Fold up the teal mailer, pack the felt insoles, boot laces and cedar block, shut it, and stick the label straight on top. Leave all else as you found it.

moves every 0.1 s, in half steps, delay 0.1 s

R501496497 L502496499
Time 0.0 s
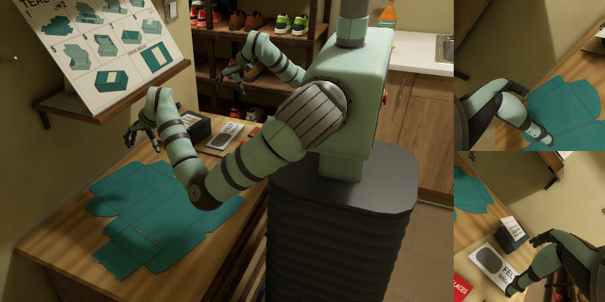C534 R502638546500600500409500542080t513490603i518589604m503590605e576640559 L435651481500600500591500458081t513510603i518411604m503410605e487639411

B497502500
L501498497 B490507499
L504496494 B480514498
B471521498
B463526497
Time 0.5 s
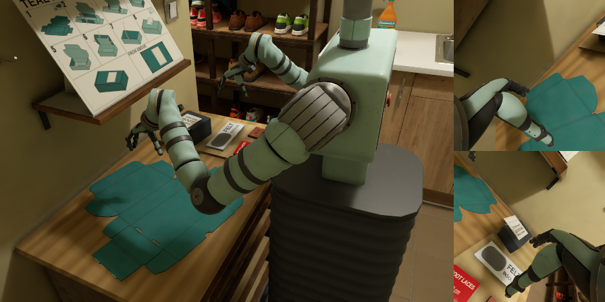C534 R505638541500600499409501542080t513490603i518589604m503590605e579640555 L438651476500600499591499458081t513510603i518411604m503410605e490639407

B456531497
B451534496
B448536496
B448536496
B450536496
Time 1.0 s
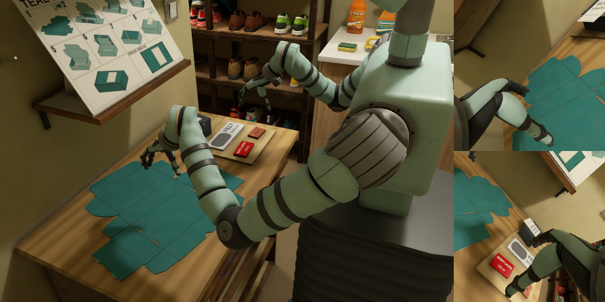C534 R523637513500600500410500544080t513490603i518589604m503590605e595640529 L455651449500600500590500456081t513510603i518411604m503410605e504639382

B453533496
B458529497
B465524498
B474519498
B483512498
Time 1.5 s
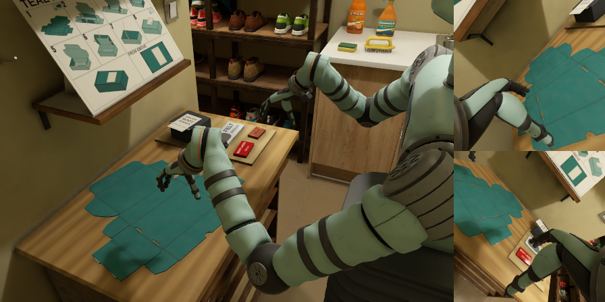C534 R539637486500600500411500545080t513490603i518589604m503590605e613640499 L470650424500600500589500455081t513510603i518411604m503410605e520639354

B493505499
hold
hold
hold
hold
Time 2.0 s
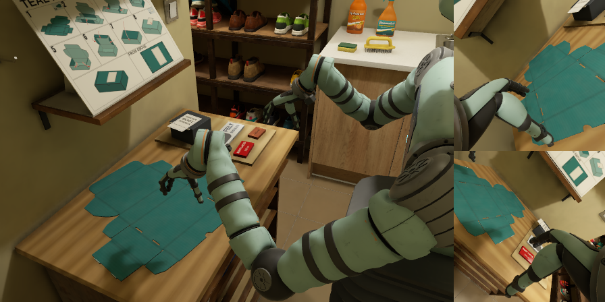C534 R539638487500600499411500545080t513490603i518589604m503590605e614640498 L470651424500600499589499455081t513510603i518411604m503410605e520639353

hold
hold
hold
hold
E500499
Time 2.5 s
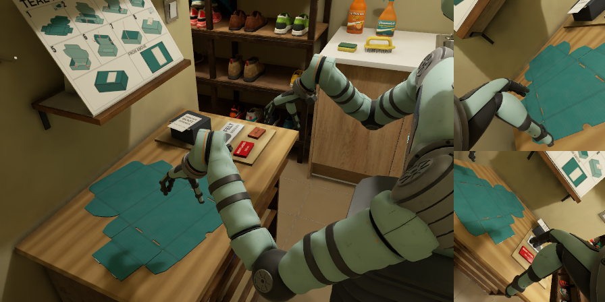C534 R540637486500600500411500545080t513490603i518589604m503590605e614640498 L471651423500600500589500455081t513510603i518411604m503410605e521639352

E498484
E495457
E492431
E491420
E492432
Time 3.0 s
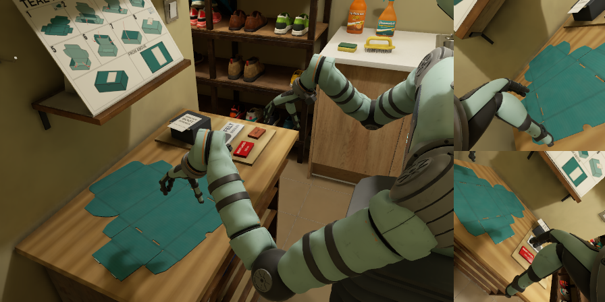C534 R540638486500600500411500545080t513490603i518589604m503590605e614640498 L470651423500600500589500455081t513510603i518411604m503410605e521639352

hold
hold
hold
hold
hold
hold
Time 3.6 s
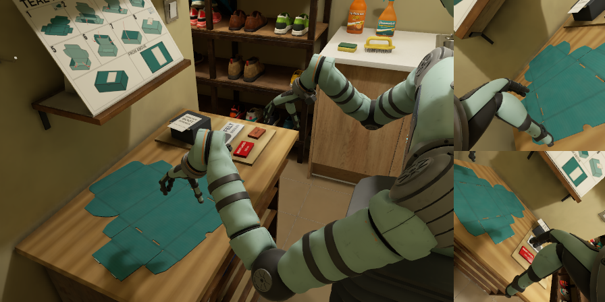C534 R540638486500600500411500545080t513490603i518589604m503590605e614640498 L470651423500600500589500455081t513510603i518411604m503410605e521639352

hold
Lt502499500i500499500
Lt523485502i501495498m500495499
Lt545460494i502481490m500484497
Lt548436477i504473482m500474491
Lt523423462i504476482m500469483
Lt494435463m500477484
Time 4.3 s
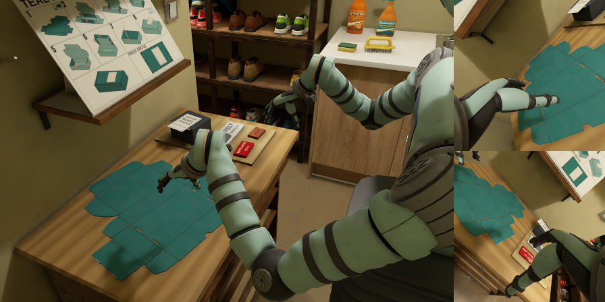C534 R540638486500600500411500545080t513490603i518589604m503590605e614640498 L470651423500600500589500455063t562466594i520390593m503391600e521639352

Lt482460476m500487490
Lt487485492m500495496
Lt494499503i501503503m500513511
Lt493507510i502511510m501556519
Lt487513514i502519514m501588493
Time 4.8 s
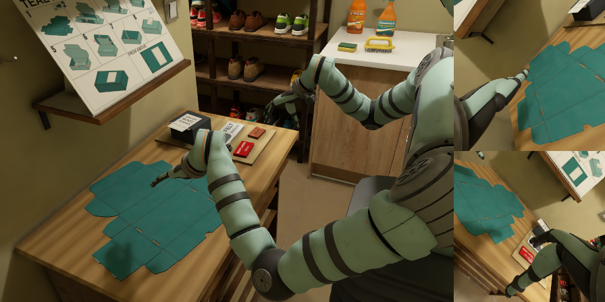C534 R540638486500600500411500545080t513490603i518589604m503590605e614640498 L470651423500600500589500455022t551416565i523383586m503380594e521639352

Lt480516512i501521514m501577456
Lt483513507m501542451
Lt490507502i500509504
Lt495503500
Lt499502501m500500495
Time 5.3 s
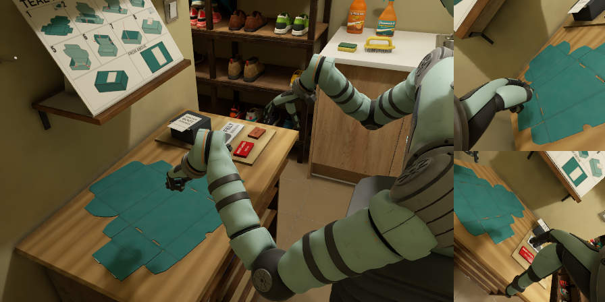C534 R540638486500600500411500545080t513490603i518589604m503590605e614640498 L470651423500600500589500455000t529433579i524406602m505467558e521639352

R502500499e502494508 L502500499t499502501
R501510497e512480536 L502510499e508520512
R501526497e514474558 L501526497e517544520
R503540501e515478560 L502542499e518560522
R501550502e514484553 L502550499e518564522
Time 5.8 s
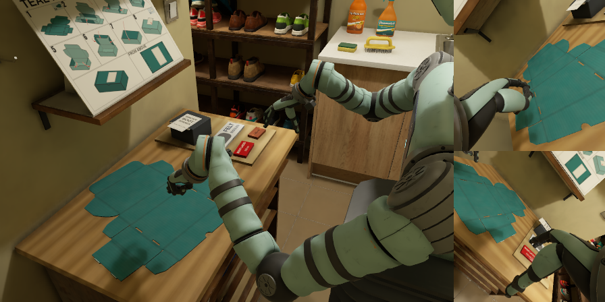C534 R540643486500600500411500545080t513490603i518589604m503590605e616637504 L470656423500600500589500455000t527434580i524408602m505467554e523644354

R500550500e510490542 L501550497e517560520
R501538497e503498532 L501542497500500500500e513554520
R503534496e499500528 L501536497e511552521
R503534496499500498500e496500527 L501534497500500500500e510552524
R502534499e495498525 L502534499e514552527
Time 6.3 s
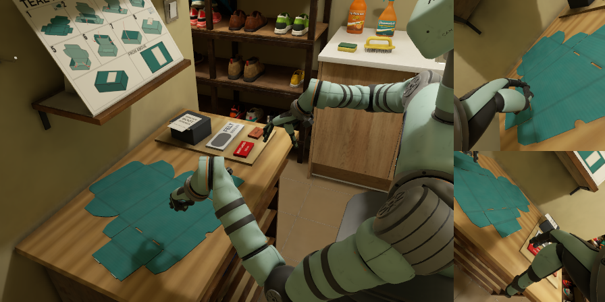C534 R540656486500600500411500545080t513490603i518589604m503590605e619635515 L470669423501600500589499455000t527435580i524408602m505467554e527660360

R502532499e497494524 L502532499e518552531
R503524496e495488525 L504524498e519550537
R503510496501500502500e493478522 Le519536542
R501498497e498478513 L501496497e516514530
Le507498510
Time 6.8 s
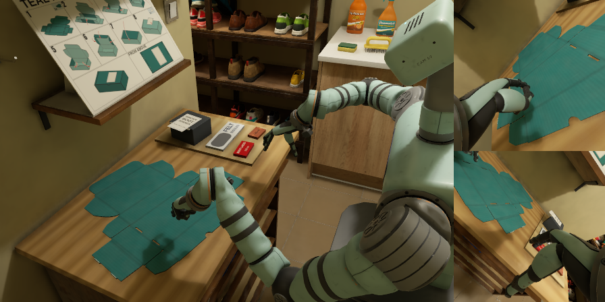C534 R540663486500600500411500545080t513490603i518589604m503590605e618632522 L470676423501600500589499455000t527435580i524408602m505467554e533674369

R503496496
hold
L501500497501500502500
R472502508501500502500t500506501i500494501m500494500 L482500496e477496482
R430508521501498506500t500511501i500489501m500488500 L452500491501504502500e444484461
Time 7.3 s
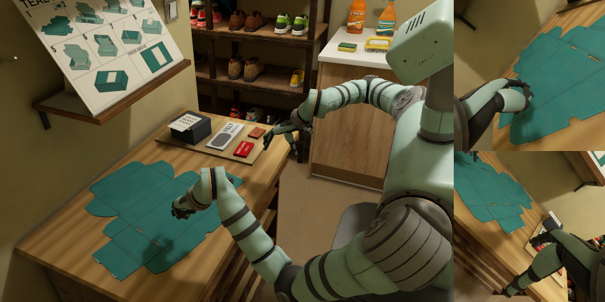C534 R539662486500600500411500545080t513490603i518589604m503589605e618630523 L470676423500600500589500455000t527435580i524408602m505467554e534674370

R404512527503498510500t500511501i500488501m500488500 L435502487e428472447
R396510529506498511500t500512500i500489500m500488500 L430500482501504502500e432466447
R397510531506498511500t500511500i500489500m500488500 L433498483504506503500e445466463
R399510532506498511500t500512500i500489500m500488500 L434498485504506503500
R395510532505498513500t500502500i500500499m500499500 L434498485502504504500
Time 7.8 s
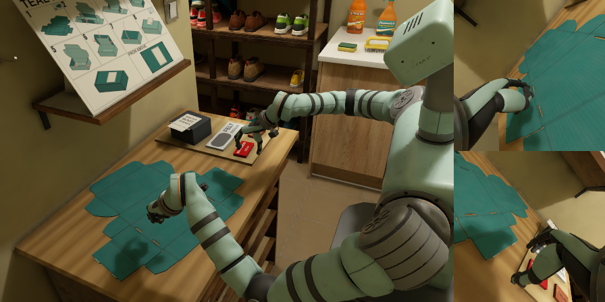C534 R512666496493600503410492543051t513507605i518571606m503571605e604639518 L452676420499600501587501451000t527435580i524407602m505467554e518667360

R387512534506498515500t501514498i500493499m500496499 L434498485502504504500
R393514528507498517500t500501500i500497500m500497500 L436502486
R409512516509496522500t500504500i500495500m500495500 L439506487501504502500
R438512498513496529500t500509499i500493500m500496500 L444510488
R472512481515494533500t502526493i500484496m500492498 L451512492502502504500
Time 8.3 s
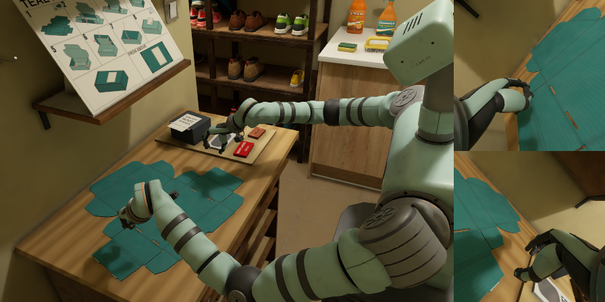C534 R484670504478597509412476540037t513515604i518564605m504565605e588643510 L434678418498600501585503448000t527435580i524407602m505467554e508657358

R480518474514494531500t500505500i500496500m500497500 L455514492
R466528482511496526500t499491502i500505501m500501501 L458518493
R448538495507498517500t499484503i500510502m500504501e468514469 L458522493
R436540506 L458524493
R450528508 L469516493
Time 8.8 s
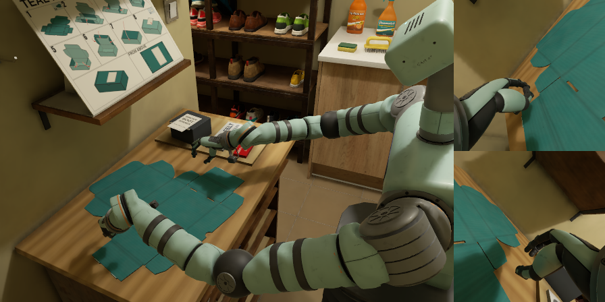C534 R473678501457589517418454533033t513517605i518562605m503563605e585651503 L420684416497600502585504448000t527435580i524407602m505467554e503648361

R479510504
L504496498
hold
hold
hold
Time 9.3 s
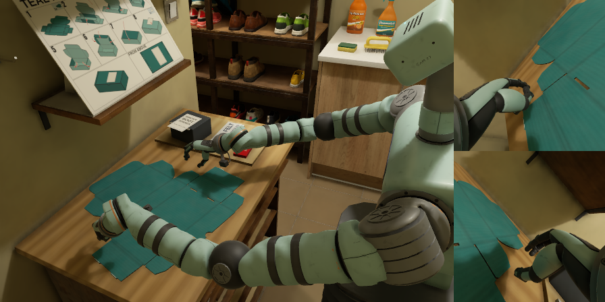C534 R468681502457589517418454533036t513515604i518564605m503564605e580651500 L418685416496600502585504448000t527435580i524407602m505467554e501644363

L504498498
R502496499 L505494497
hold
R504494498
hold
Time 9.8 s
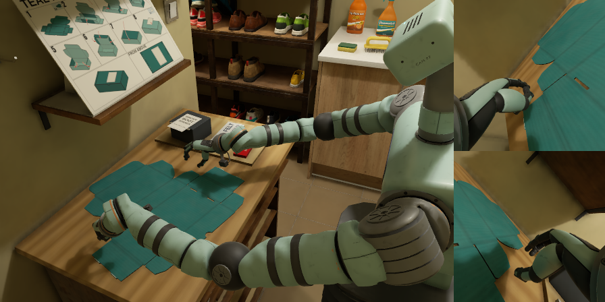C534 R468681502457589517418454533036t513515604i518564605m503564605e580651500 L418685415496600502585504448000t527435580i524407602m505467554e501644362

hold
R502498499 L504498498
R502502499 L506502499
R504506500 L508506498
R505508502 L508508498
R505508502 L507506501
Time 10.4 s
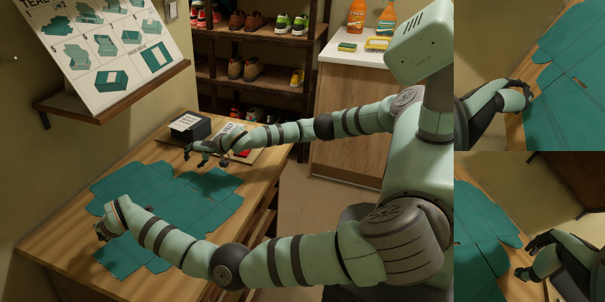C534 R468682502457589517418454533036t513515604i518564605m503564605e580651500 L418686415496600502585504448000t527435580i524407602m505467554e501645362

R504508500 L507506501
R504506500 L506506499
R502506499 L504506498
R502508499 L504506498
R502508499 L504506498
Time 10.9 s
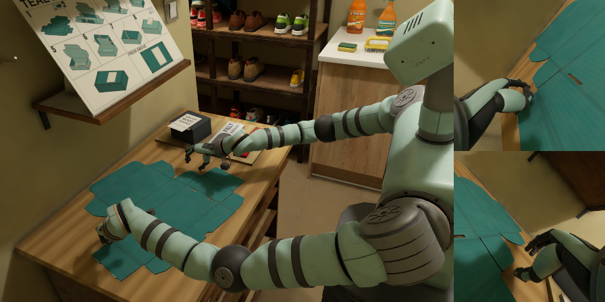C534 R469685502457589517418454533036t513515604i518564605m503564605e580652499 L419689416496600502585504448000t527435580i524407602m505467554e502646362

R504506498 L504506498
R502496499 L504494498
hold
hold
hold
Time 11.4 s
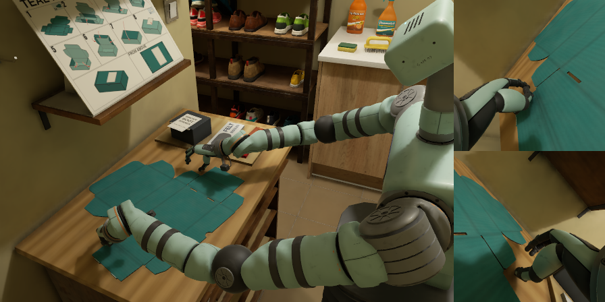C534 R469686502457589517418454534036t513515604i518564605m503564605e580653499 L419690415496600502585504448000t527435580i524407602m505467554e502646362

R504496498
hold
L504496500
R502500499 L504500500
R502504499 L504504498
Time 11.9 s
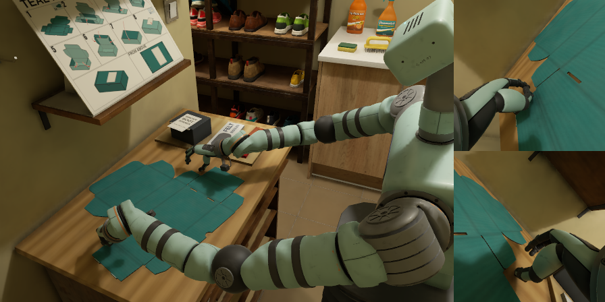C534 R469686502457589517418454533036t513515604i518564605m503564605e580653499 L419690416496600502585504448000t527435580i524407602m505467554e502646362

R504508498 L504506498
R502510499 L502506499
R500496500 L502496499
Rt500496501 Li499502501
hold
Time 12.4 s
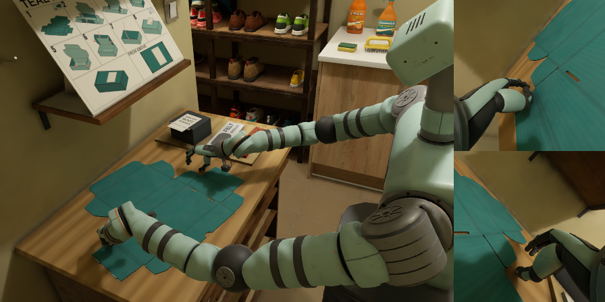C534 R469686502457589517418454533035t513516604i518564605m503564605e580653499 L419691415496600502585505448000t527435580i524407601m505467554e502646362

R502498499
Li500501501
hold
R503500496 L507498501i500502501
R506502486t500497500 L521500501i500501500
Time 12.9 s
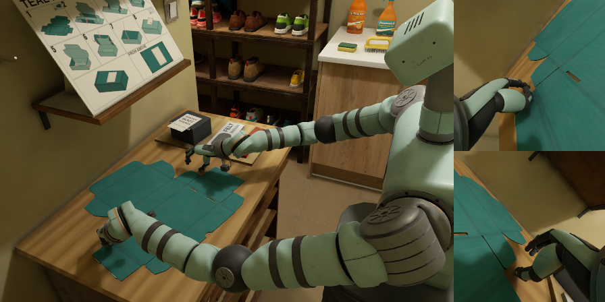C534 R469686502457589517418454533035t513516604i518564605m503564605e580653499 L419691415496600502585505448000t527435580i524407602m505467554e502646362

R511502478 L533502499499500498500i500502500
R518500482 L538500491i500501500
R524500490499500498500t502494501 L544498484498500496500i500503501
R531502495498500496500t501493501 L554498479497500495500i500504502
R536502495497498495500 L563496474496502493500
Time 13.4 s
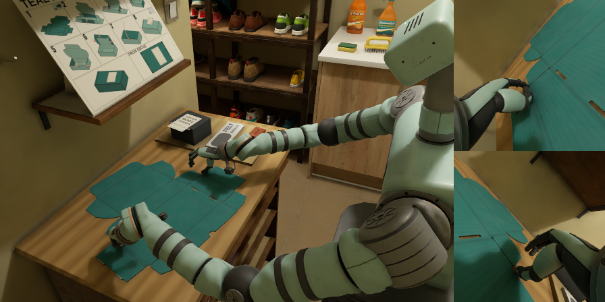C534 R473686498458589517417455534033t513518604i518564605m503564605e583655499 L428691413497600502585503448000t527435580i524406601m505467554e507655357

R537502494t500492501 L565496473496502493500i500505502
R537500494500500496500t499491501 L565496473496500493500
R537502494499500494500t499491501 L568498474496500493500
R537502494499500494500t499490501 L568498474495500494500i500504501
R537502494e523500513 L566498475495500494500
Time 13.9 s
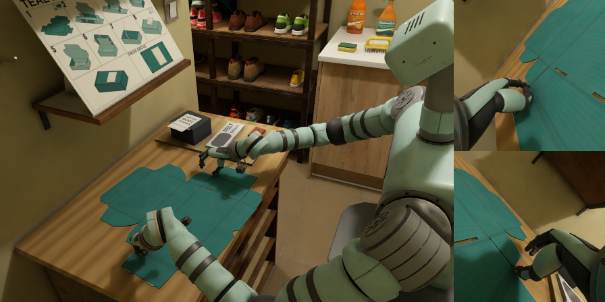C534 R482686496462591515415459534033t514518604i518564605m503564605e590657502 L446690406502600499585498447000t527435580i524407602m505467554e516667348

R537504492498500496500t498490500 L566498475496500493500
R537504492497500495500t498490500 L568496474496500493500
R538504491499500494500 L566496475496500493500
R541504488499500494500t498489500 L562498477496502493500
R542504485 L553498477496502493500
